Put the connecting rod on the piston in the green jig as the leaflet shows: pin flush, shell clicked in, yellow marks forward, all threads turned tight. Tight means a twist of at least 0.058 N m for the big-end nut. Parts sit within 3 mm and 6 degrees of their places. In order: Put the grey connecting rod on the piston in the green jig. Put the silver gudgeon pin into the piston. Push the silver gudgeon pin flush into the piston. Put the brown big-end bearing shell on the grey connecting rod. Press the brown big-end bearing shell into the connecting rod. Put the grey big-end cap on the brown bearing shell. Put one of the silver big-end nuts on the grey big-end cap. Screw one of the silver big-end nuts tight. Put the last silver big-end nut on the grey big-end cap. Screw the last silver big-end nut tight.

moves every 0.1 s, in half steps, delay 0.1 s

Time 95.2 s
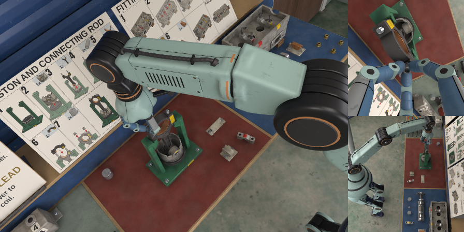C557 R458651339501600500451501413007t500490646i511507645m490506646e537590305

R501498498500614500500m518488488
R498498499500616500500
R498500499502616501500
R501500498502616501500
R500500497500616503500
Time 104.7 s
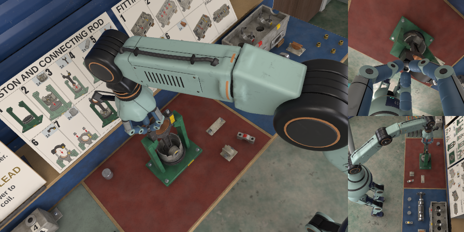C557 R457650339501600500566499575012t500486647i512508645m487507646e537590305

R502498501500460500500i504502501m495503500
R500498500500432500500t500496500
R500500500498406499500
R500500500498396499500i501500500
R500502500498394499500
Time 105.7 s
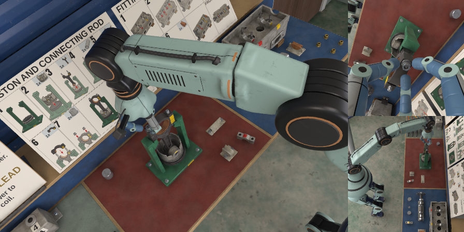C557 R458649339500600500418500557023t500480646i517510646m483509646e537590305

R502500501498394499500
R502500501500396500500
R500500500500396500500
R500500500501392498500
R500502500500394497500
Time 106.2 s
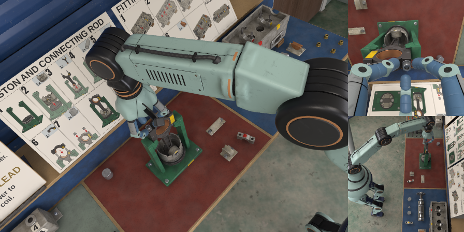C557 R458649339500600500408501461023t500480646i517510646m483509646e538590305

R500500500498394499500
R499500502498396499500
R500500500500394500500
R498500499500396500500
R500500500498392499500
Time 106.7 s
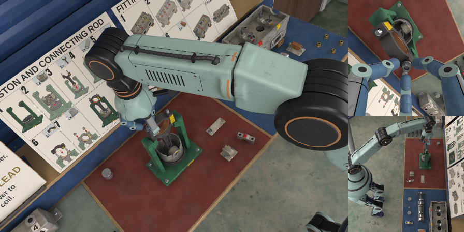C557 R458649339501600500483500401023t500480646i517510646m483509646e537590305

R500502500498400499500
R500506500500440500500
R500508500
R500506500500496500500
R500504500500500500500
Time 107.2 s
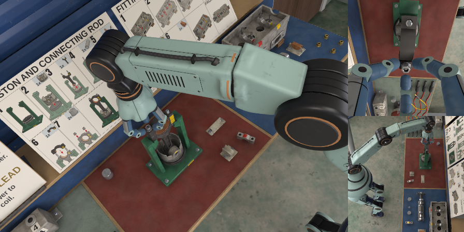C557 R458651339501600500531500405023t500480646i517510646m483509646e537590305

hold
hold
R500500500500492500500t500505500i496498500m504499500
R498500499500486500500
Rt500505500m504498500
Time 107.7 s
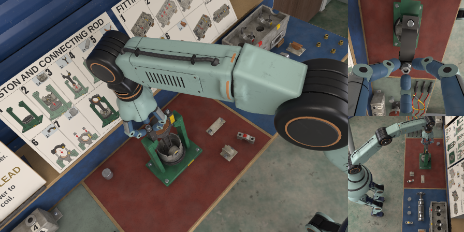C557 R458651339501600500535500406018t500484647i515509647m485509646e537590305

R499500502t500505500i501500500m503498500
R499500502500508500500t500505500m503498500
R500500500500518500500t500505500m504498500
R501500498500534500500t500500499m504498500
R501500498500554500500t500503498i496498498m503498498
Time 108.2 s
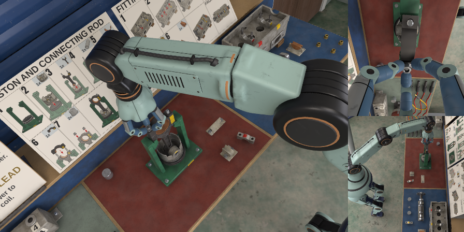C557 R457651339501600500523500403013t500488647i516509647m489507647e537590305

R502500501500580500500t500510495i488493494m510493493
R502500501502598501500t500516491i481490489m516489488
R502500501502606501500t500516491i483490490m517488488
R501498498502608501500
R501498498500610500500
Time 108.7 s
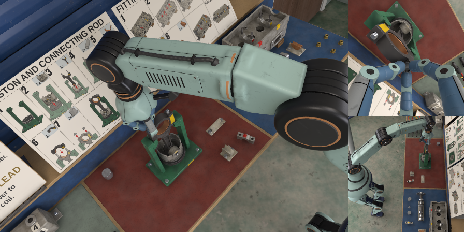C557 R458651339501600501438501422007t500490646i511507644m490507645e537590305

R500498500500610500500i485491491
R500498500502608501500
R501498498502608501500
R501498498500610503500
R498498499500608503500
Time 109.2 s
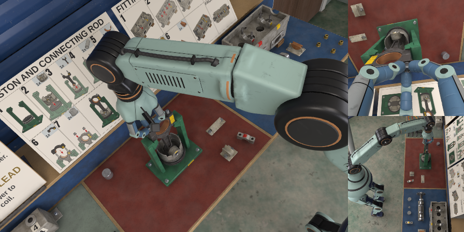C557 R458651339501600500401501513007t500490646i511507645m490506645e538590305

R498498499500610500500
R498498499500608500500
R500498500502608501500
R500498500502608501500
R499498502502608501500
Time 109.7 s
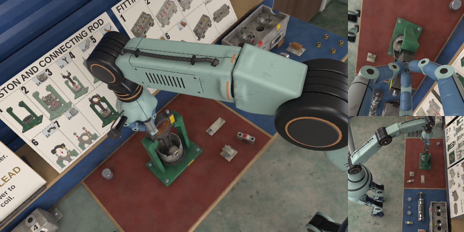C557 R458651339501600500461500592007t500490646i511507645m490506645e537590305

R499498502502608501500t500515492i485490490m516488488
R499498502502608501500
R499500502502608501500
R500500503502598501500
R500502503502586501500
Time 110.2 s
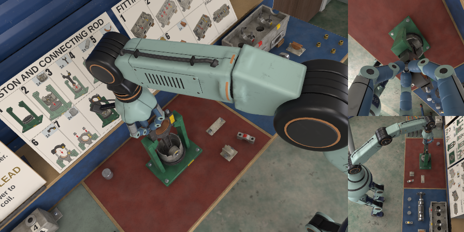C557 R457651339501600500556499583007t500489646i512506644m490506645e537590305

R500502503500572500500
R500500503500560500500i485492491m515487489
R500502503500548500500
R500502503502538501500i484494491m514485489
R500502503502522501500
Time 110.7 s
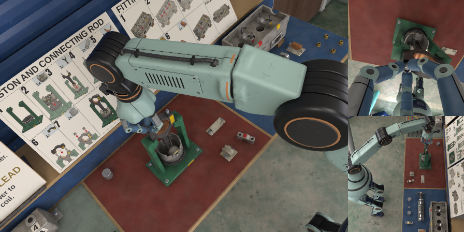C557 R457651339500600500590500543008t500489646i513504645m491507645e537590305

hold
Ri482495490m513484489
hold
Rt500512494i486496493m510488492
R499500504500496497500t500504498i495499498m504496498
R499498504500494497500t500499500i501500500m500501500
R500496503500492500500t500497500i503501500m498502500
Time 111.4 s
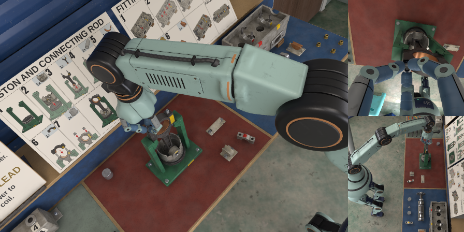C557 R457651339501600500591499542009t500489646i514504645m490507646e537590305

R500492503t500495500i504502500m496502500
R502490501t500491500i506506501m493503500
R500492500500498500500i503505501m493502500
R500492500t500495500m495501501
R500492500t500499500
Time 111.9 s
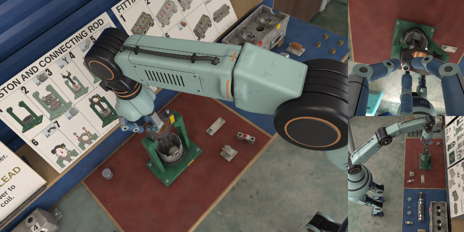C557 R457649339500600500589500545026t500478647i519510646m482511646e537590305

Ri500501501
hold
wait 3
R500502500
hold
hold
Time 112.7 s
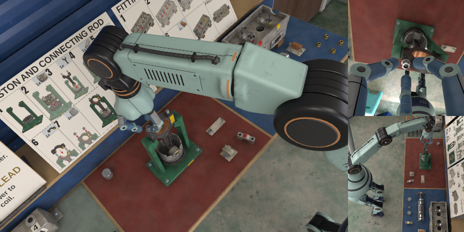C557 R457649339500600500589500545027t500478647i519510647m481511647e537590305

hold
R517492510500486500500
R540484523499470502500
R568478539498450503500
R590480550498434503500
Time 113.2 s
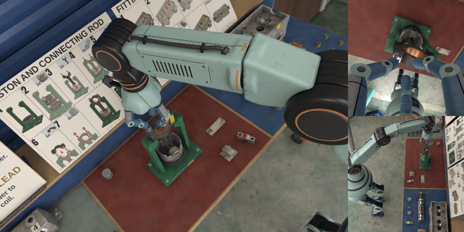C557 R466646344499600499577501563027t500478647i519510647m481511647e545584306

R599494555498428503500
R602512557499426502500
R599530557497426500500
R596540555497428498500
R596544555498428499500
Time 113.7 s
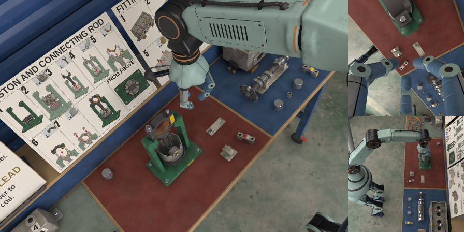C557 R493651359498600496520504598027t500478647i519511647m481511647e561573308

R596544555500428500500
R597544553500426500500
R597544553501426498500
R596546552501426498500
R596548552500426500500
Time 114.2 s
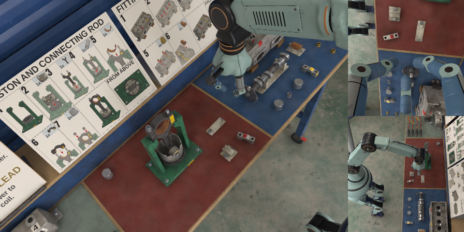C557 R520663374500600495453504588027t500478647i519511647m481511647e570571312

R597548553502426501500
R597546553502428501500
R596546552502428501500
R596548552503428500500
R596546552503428500500
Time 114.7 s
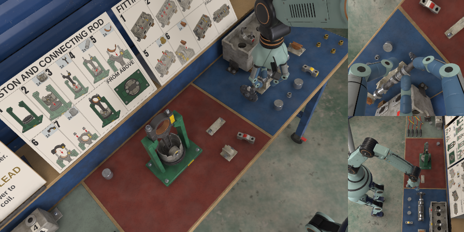C557 R547676388501600497408502538027t500478647i519511647m481511647e577572320

R594546551503428502500
R587552548504434501500
R577560541504442501500
R550576527503462500500
R523586512503482500500
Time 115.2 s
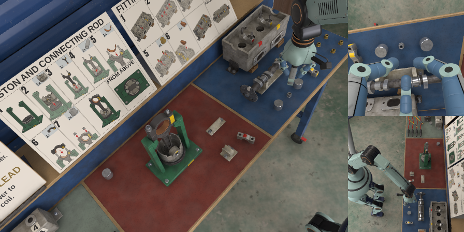C557 R568692399500600499401499485027t500478647i519510647m481511647e583578331

R505574504501492498500
R500554500501498498500
R500528500
hold
hold
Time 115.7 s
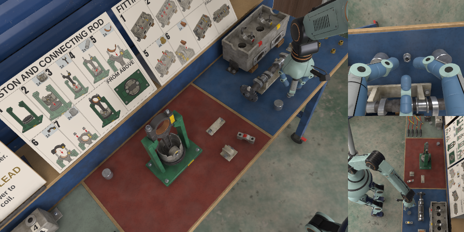C557 R569704400500600500402500482027t500478647i519510647m481511647e581583336

hold
hold
R499506502
R497512500500502500500
R497522500500504500500
R498528499500506500500
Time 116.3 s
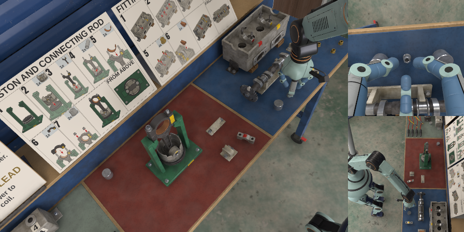C557 R569707400500600500401500483027t500478647i519510647m481511647e581584338

R497530500500506500500
R497530500500506500500
R497524500500504500500
R498516499502504501500
R498508499
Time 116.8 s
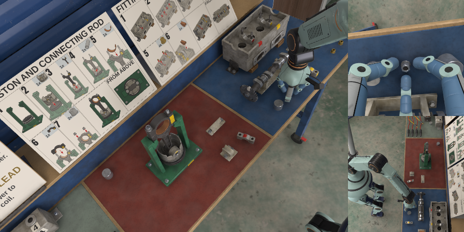C557 R568714400500600500401500488027t500478647i519510647m482511647e580588341

hold
hold
Rt500505500i496498500m504498500
R500502500
Rt500505500i496498500m505498500
Rt500505500i496498500m505497500
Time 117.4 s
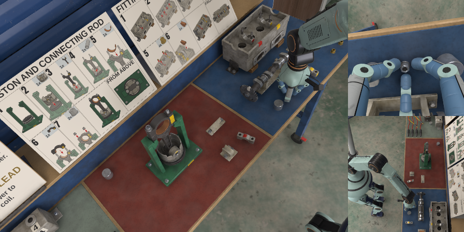C557 R568714400500600501401500488019t500483647i516508646m485509647e580588341

Rt500505500i496498500
Rt500505500i496498500m505497500
Rt500505500i495498500m505497500
Rt500501500i499500500m501499500
R501500498t500507496i492496495m508495495
